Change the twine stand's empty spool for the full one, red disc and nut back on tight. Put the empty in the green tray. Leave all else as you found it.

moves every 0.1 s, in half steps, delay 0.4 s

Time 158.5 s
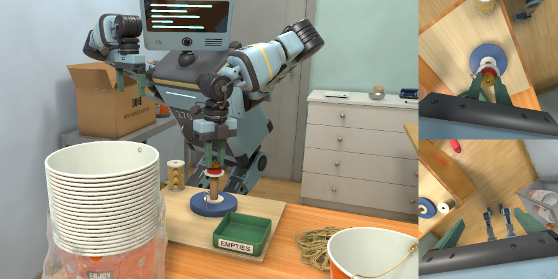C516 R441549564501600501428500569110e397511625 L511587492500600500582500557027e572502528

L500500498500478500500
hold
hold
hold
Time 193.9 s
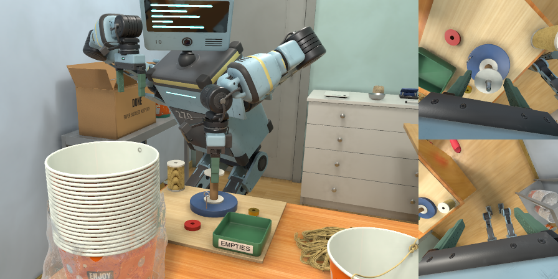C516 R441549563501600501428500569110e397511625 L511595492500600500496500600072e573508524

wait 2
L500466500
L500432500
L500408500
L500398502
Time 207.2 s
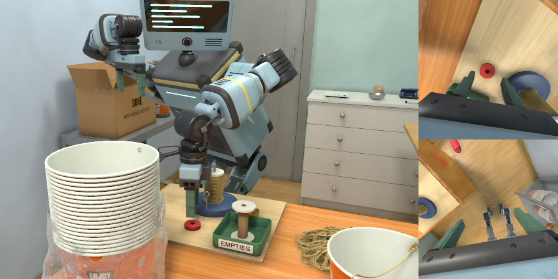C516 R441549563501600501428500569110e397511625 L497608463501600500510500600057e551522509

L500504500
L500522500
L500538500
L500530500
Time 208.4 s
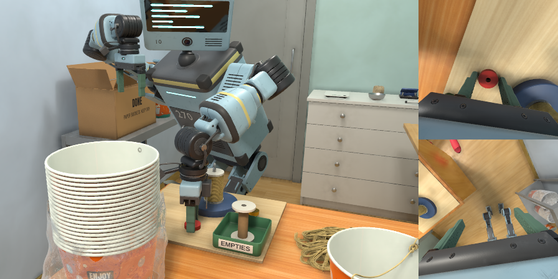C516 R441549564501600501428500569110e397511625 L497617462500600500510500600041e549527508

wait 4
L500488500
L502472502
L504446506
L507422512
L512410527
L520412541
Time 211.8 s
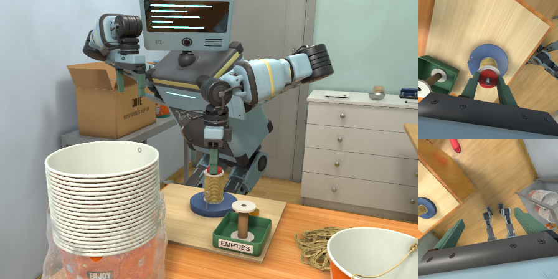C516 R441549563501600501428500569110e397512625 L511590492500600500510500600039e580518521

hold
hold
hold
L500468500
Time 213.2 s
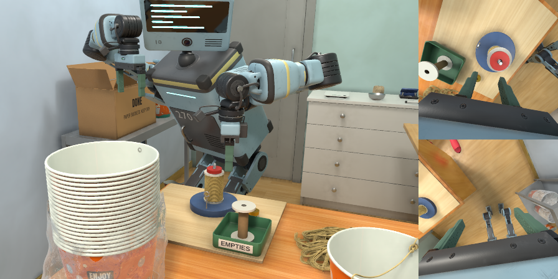C516 R441549563501600501428500569110e397512625 L522588487500600500504500600046e590526524

L523560491
L508542498500498498500
hold
L500502500500498500500
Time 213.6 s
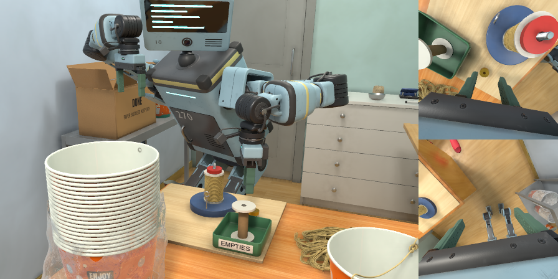C516 R441549563501600501428500569110e397512625 L535601481499600501499499600046e597538527

hold
hold
L498508500
L498520498
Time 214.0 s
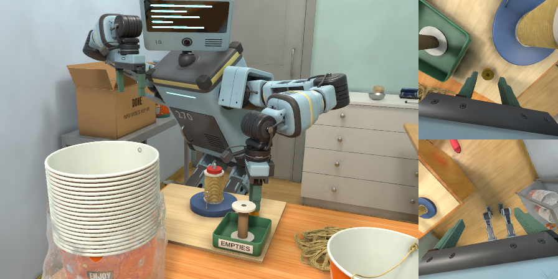C516 R441549563501600501428500569110e397512625 L538610480500600500497500600046e597539527

L500528498
L500528500
L500520502
L500510500
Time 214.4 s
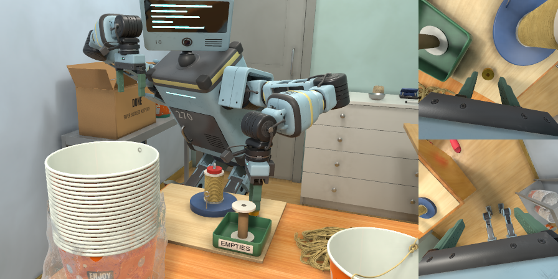C516 R441549563501600501428500569110e397512625 L538611480500600500496500600046e597539526

hold
L500500500500500500460
L500500500500500500460
L500500500500500500460
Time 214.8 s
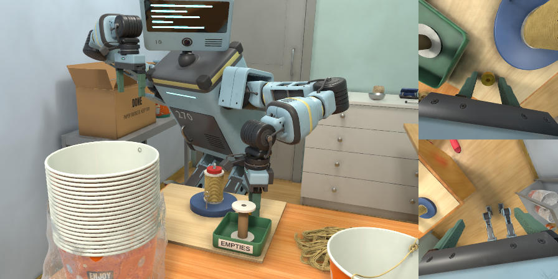C516 R441549563501600501428500569110e397512625 L538616480500600500496500600046e597542526

L500500500500500500472
hold
hold
L500488500
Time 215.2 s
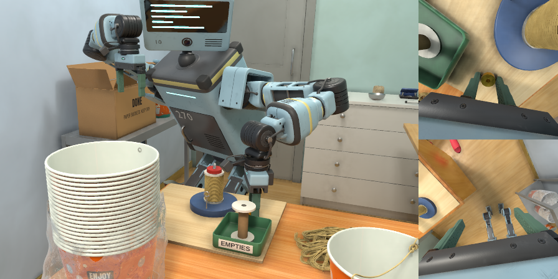C516 R441549563501600501428500569110e397512625 L538616480500600500496500600028e597542526

L498470500
L490438505500504500500
L479416511500506500500
L475426511500506500500
L475450513
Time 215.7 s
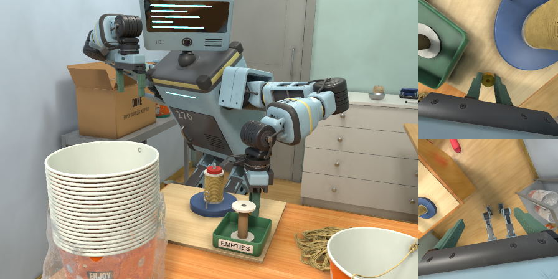C516 R441549563501600501428500569110e397512625 L538616480500600500496500600027e597542526

L475464513500504500500
L477464511500504500500
L475460513
L455446521500504500500e468402496
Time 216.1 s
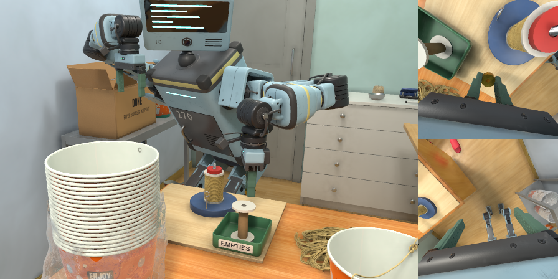C516 R441549564501600501428500569110e397511625 L534601481500600500499500600027e597540526

L432430530500508500500e450376497
L422436535500510500500
L426456534500508502500
L451490523502506502500
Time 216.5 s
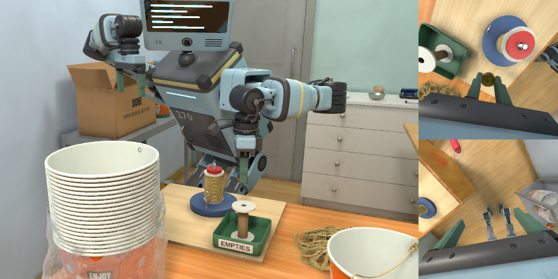C516 R441549563501600501428500569110e397512625 L529593484500600500501500600027e595541524

L477516511502504502500
L494518502
hold
L500500500
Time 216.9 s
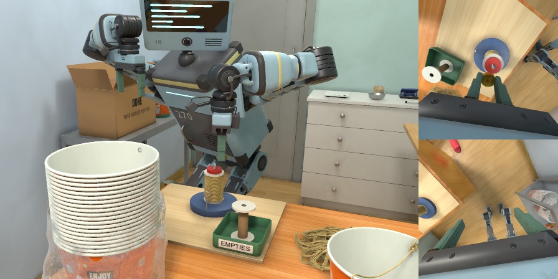C516 R441549564501600501428500569110e397511625 L514580491501600499508501600027e583518523

hold
L500502500
L500508500
L500516500
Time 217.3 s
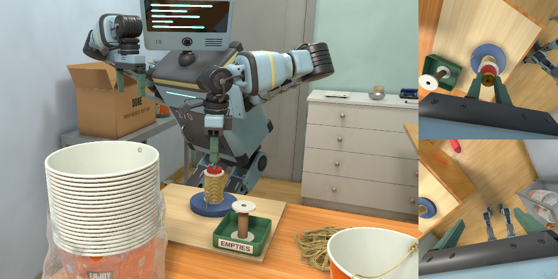C516 R441549563501600501428500569110e397511625 L511582492500600500510500600027e581518522

L502518500
L502518500
L500510500
hold
hold
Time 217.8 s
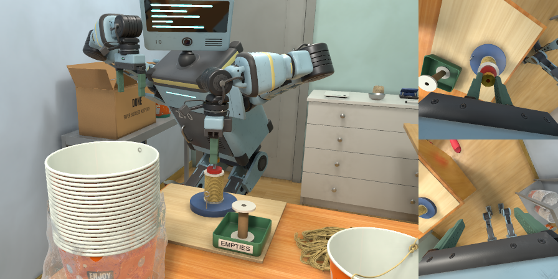C516 R441549563501600501428500569110e397511625 L511584492500600500509500600027e581518522

L500502500500550500500
L500504500498600500500
L500504500498618500500
L500504500498620500500
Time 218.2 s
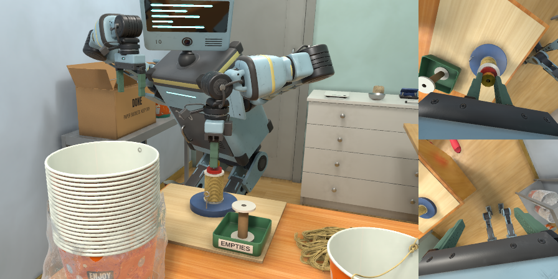C516 R441549564501600501428500569110e397511625 L511586492500600500509500600027e581519522

L500504500498622500500
L500504500498622500500
L500504500498620500500
L500504500498620500500
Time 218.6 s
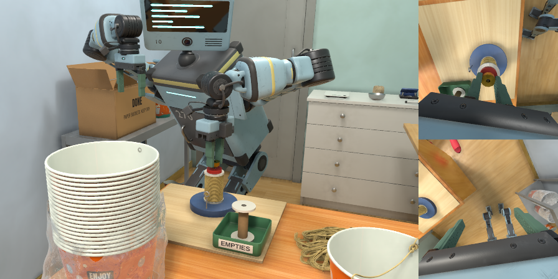C516 R441549564501600501428500569110e397511625 L511586492500600500571500571027e582521521

L500504500498622500500
L498504500498622500500
L498504500498622500500
L498504500500622500500
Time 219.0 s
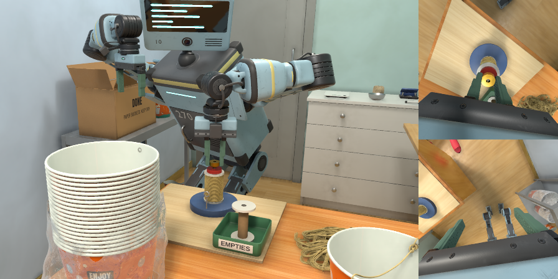C516 R441549564501600501428500569110e397511625 L511586492500600500599500489027e582524520

L498504500500622500500e504516496
L498504500498620500500
L498504500498620500500
L498504500498622500500
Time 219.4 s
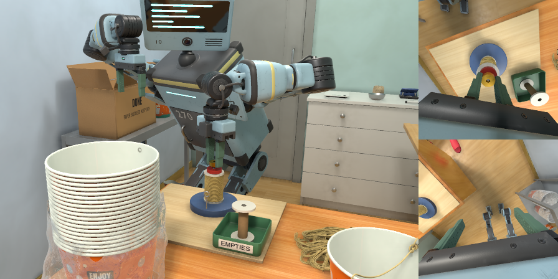C516 R441549564501600501428500569110e397511625 L511586492500600500553500415027e583527519

L498504500498622500500
L498504500498620500500
L498504500498618500500
L498504500498618500500
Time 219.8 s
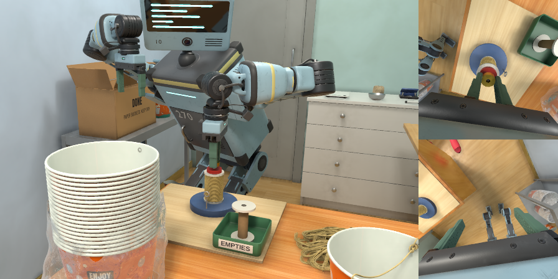C516 R441549563501600501428500569110e397511625 L511586492500600500468500405027e583529519

L498504500498616502500
L498504500500616502500
L498504502500616500500e502516496
L500504502498614500500
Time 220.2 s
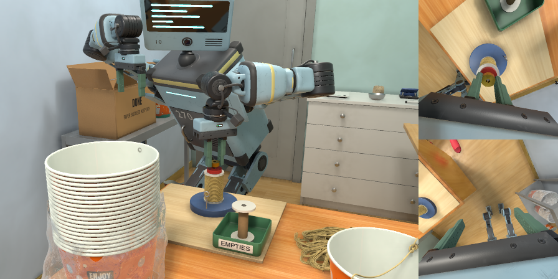C516 R441549564501600501428500569110e397511625 L511586492501600500406501465027e583530518

L500504500500590500500
L500504500500558500510
L500504500500530500500
L500502500
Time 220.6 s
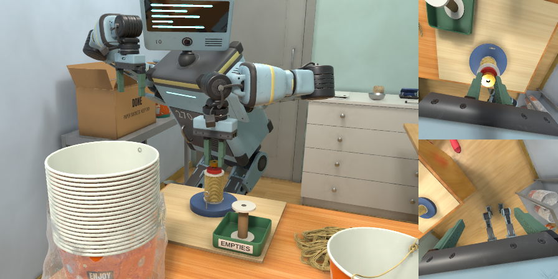C516 R441549564501600501428500569110e397511625 L511587492500600500412500548027e583532518

hold
hold
hold
L500500500500454500500
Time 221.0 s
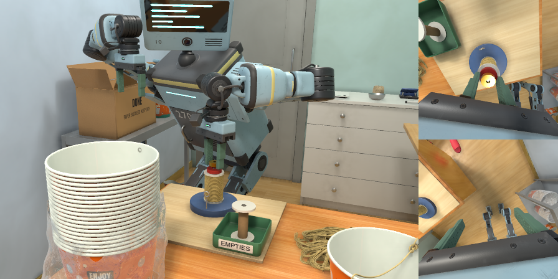C516 R441549563501600501428500569110e397511625 L511587492500600500436500577037e583533518

L500500500500406500500
L500498500500386500500
L500500500500386500500
L500500500500386502500
L500500500502386502500
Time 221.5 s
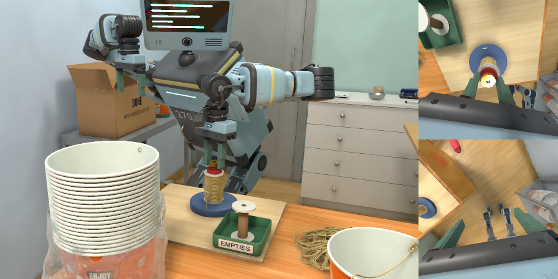C516 R441549563501600501428500569110e397511625 L511587492500600500420500560037e583532518

L500498500502384500500
L500500500500382500500e498498500
L500500500500380500500
L500500500502380500500
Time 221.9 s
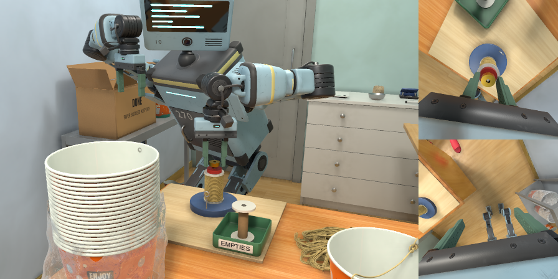C516 R441549563501600501428500569110e397511625 L511587492500600500402500479037e583531518

L500498500502380500500
L500500500500380500500
L500500500500380500500
L500500500500380500500
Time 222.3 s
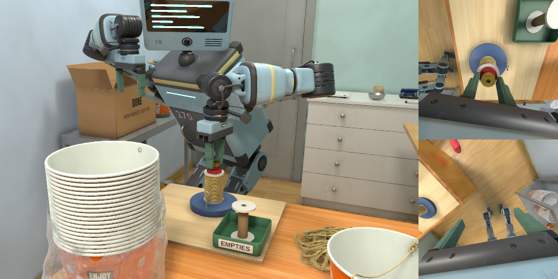C516 R441549563501600501428500569110e397511625 L511587492500600500454500411037e583530518

L500500500502380500500e498496500
L500498500502380502500
L500500500500380502500
L500500500500382500500
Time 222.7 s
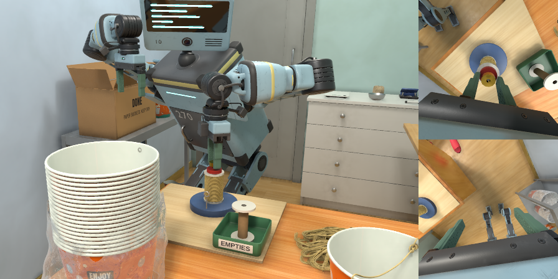C516 R441549563501600501428500569110e397511625 L511587492500600500541500409037e583528519

L500500500502382500500
L500500500502380500500
L500498500500380500500
L500498500500380500500
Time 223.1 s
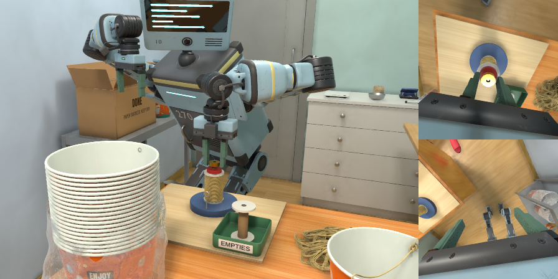C516 R441549563501600501428500569110e397511625 L511587492500600500597500475037e583526519

L500500500500380500500e498488504
L500500500500380500500
L500500500500406500500
L500498500500442502463
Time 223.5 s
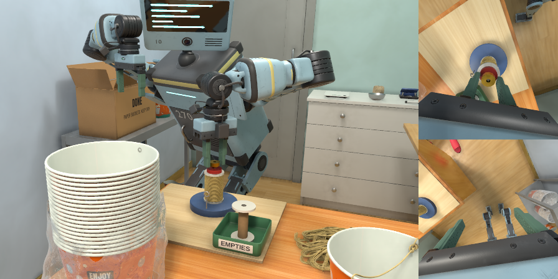C516 R441549563501600501428500569110e397511625 L511586492500600500580500560037e582522520

L500500500500472502500
hold
hold
hold
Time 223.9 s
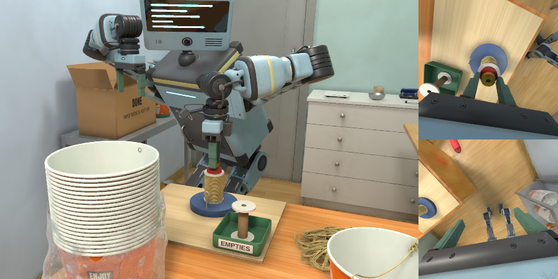C516 R441549563501600501428500569110e397511625 L511586492500600500517500599035e581519521

hold
L500500500500550500500
L500500500500600498500
L500500500500618500500
L500500500500620500500
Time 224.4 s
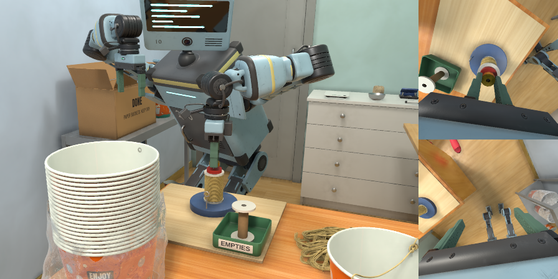C516 R441549564501600501428500569110e397511625 L511586492500600500509500600027e581519522

L500500500498620500500
L500500500498620500500
L500500500498620500500
L500500500500620500500
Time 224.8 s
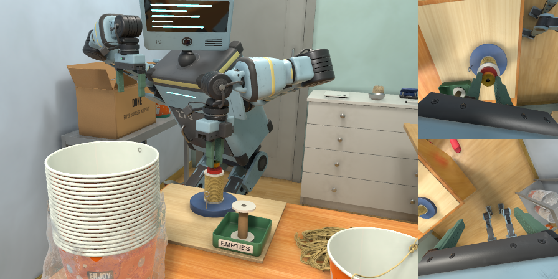C516 R441549563501600501428500569110e397511625 L511586492500600500571500570027e582521521

L500500500500620500500
L500500500498620500500
L500500500498620500500
L498500500500620500500e502514496
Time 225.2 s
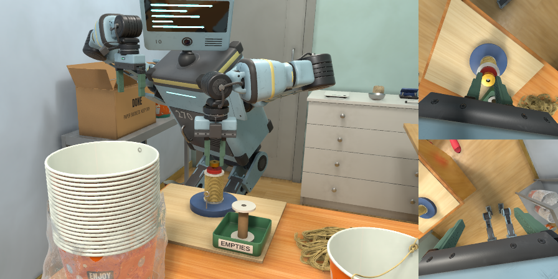C516 R441549563501600501428500569110e397511625 L511586492500600500599500488027e583524520

L498500500500620500500
L500500500498620500500
L500500500498620500500
L500500500498620500500
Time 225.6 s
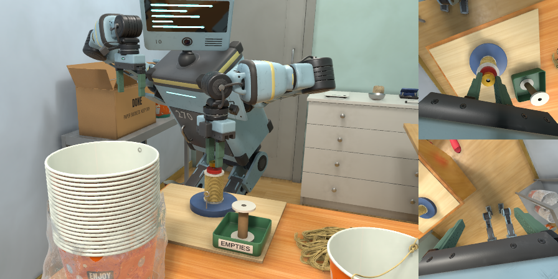C516 R441549563501600501428500569110e397511625 L511586492500600500553500415027e583527519

L498500500498620500500
L498500500498620500500
L498500500498618500500
L500500500498616500500
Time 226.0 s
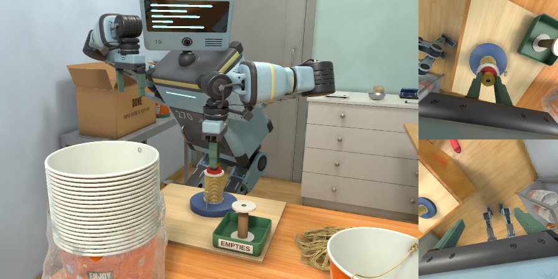C516 R441549563501600501428500569110e397511625 L511586492500600500478500403027e583529519

L500500500498614502500
L500500500498614502500e502512498
L498500500498614500500
L498500500500614500500
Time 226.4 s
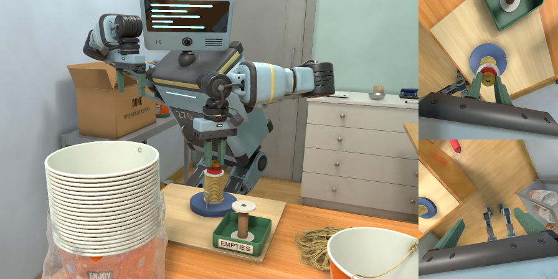C516 R441549563501600501428500569110e397511625 L511586492500600500406501466027e583530518

L500500500500590502500
L500498500500556500510
L500498500500528500500
hold
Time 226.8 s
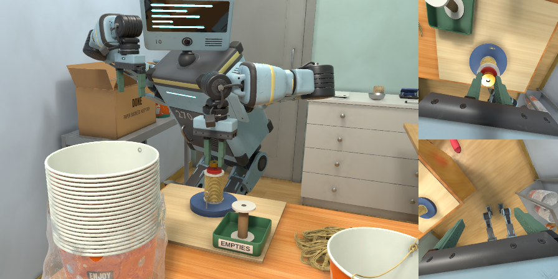C516 R441549563501600501428500569110e397511625 L511586492501600500412500548027e583531518

hold
hold
hold
L500502500500452500500
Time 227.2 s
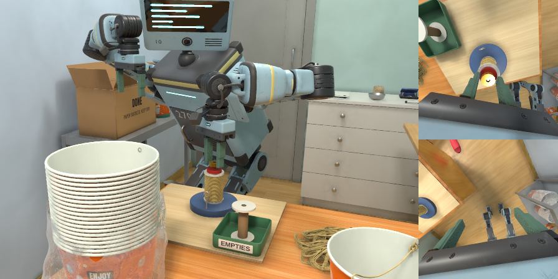C516 R441549563501600501428500569110e397511625 L511586492500600500436500577037e583531518

L500502500500406500500e500500500
L500500500500388500500
L500500500500386500500
L498500500500386500500
L500502500502386500500
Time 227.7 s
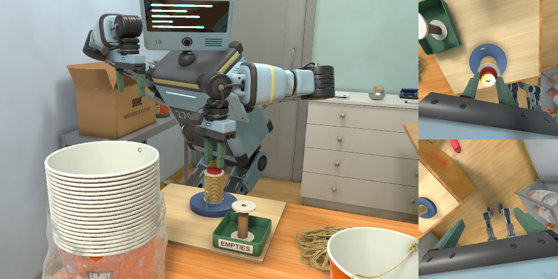C516 R441549563501600501428500569110e397511625 L511586492500600500426500568037e583531518

L500500500500386502500e500502500
L500500500500386500500
L500500500502384500500
L500500500500382500500
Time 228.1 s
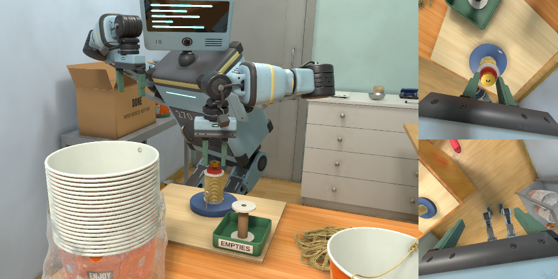C516 R441549563501600501428500569110e397511625 L511587492500600500401500490037e583530518

L500500500500380500500
L500500500500380500500
L500500500502380500500e500498500
L500500500502380502500
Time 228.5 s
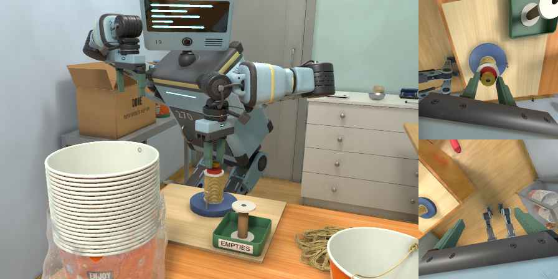C516 R441549563501600501428500569110e397511625 L511587492500600500443500418037e583530518

L500502500500380502500
L500502500500380500500
L500500500502380500500
L500500500502380500500
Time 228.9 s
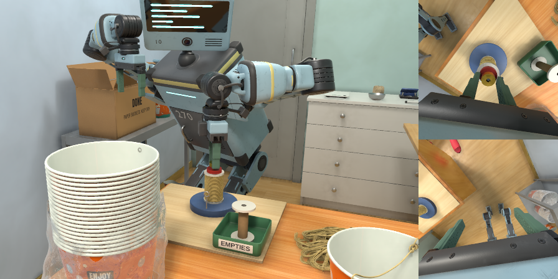C516 R441549564501600501428500569110e397511625 L511586492500600500528500404037e583528519

L500500500500380500500
L500500500500380500500
L500500500500380500500e500490504
L500500500502380500500
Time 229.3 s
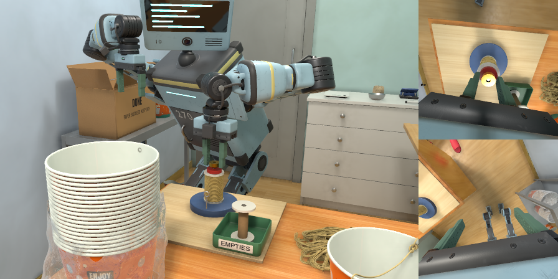C516 R441549564501600501428500569110e397511625 L511587492500600500593500462037e583526519

L500500500502380502500
L500500500500382500500
L500500500500404500500
L500500500500438500463
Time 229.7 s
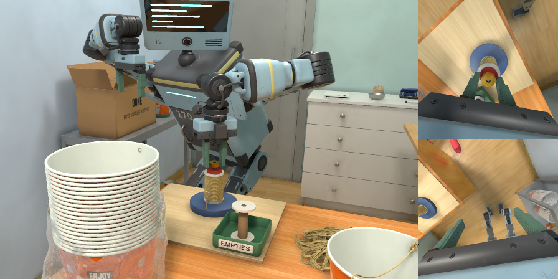C516 R441549564501600501428500569110e397511625 L511587492500600500587500549037e582523520

L500500500500470500500
L500500500500490500500
hold
hold
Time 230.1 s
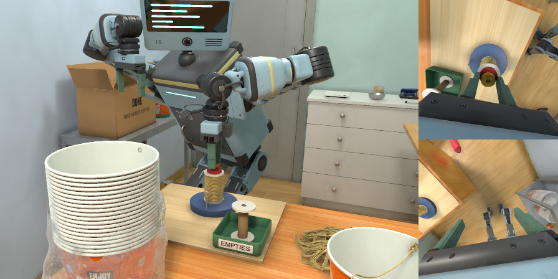C516 R441549564501600501428500569110e397511625 L511587492500600500523500597037e581520521

hold
L500500500500550500500
L500500500498600500500
L500500500498618500500
L500500500500618500500
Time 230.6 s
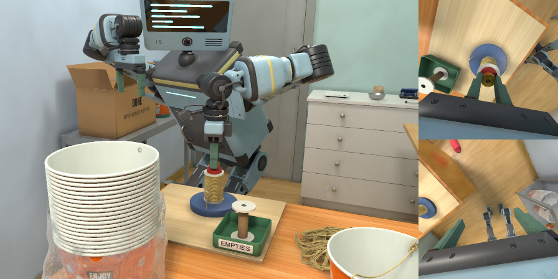C516 R441549563501600501428500569110e397511625 L511587492500600500509500600027e581519521

L500500500500620500500
L500500500498620500500
L500500500498620500500
L500500500500620500500
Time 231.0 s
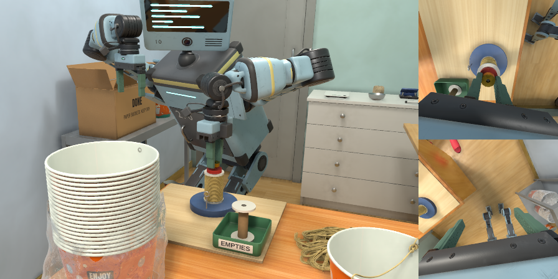C516 R441549563501600501428500569110e397511625 L511587492500600500563500578027e582521521

L500500500500620500500e502518494
L498500500498620500500
L498500500500620500500
L498500500500620500500
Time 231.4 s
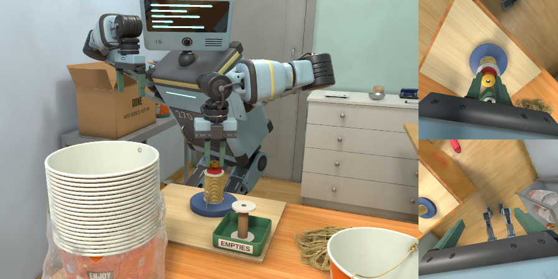C516 R441549563501600501428500569110e397511625 L511587492500600500600500500027e582525520

L498500500498620500500
L498500500498622500500
L498500500498622500500
L498500500498620500500
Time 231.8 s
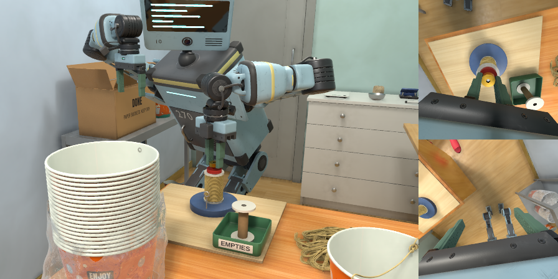C516 R441549563501600501428500569110e397511625 L511587492500600500563500422027e583527519

L498500500498620500500
L498500500498620500500
L498502500498618500500e504514498
L498502500498614500500
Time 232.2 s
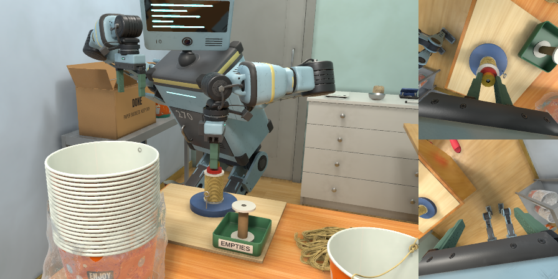C516 R441549563501600501428500569110e397511625 L511587492500600500477500403027e583529518

L498502500500614500500
L498502500500614502500
L500502500500614502500
L500502500500614500500
